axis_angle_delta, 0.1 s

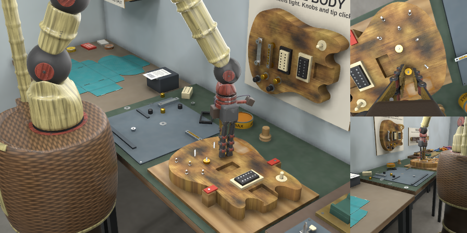R 510 -227 905, 0 0 -100, 17 99 0, 20. Base. Camera -166 -1270 1695, 38 79 -47, 90 -44 -2

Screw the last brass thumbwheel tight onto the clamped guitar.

position: 0.0 0.1 -0.1; rotation: 0.01 0.01 1.00 9.0; gripper: 3.1
base: 0.0 0.0 0.0
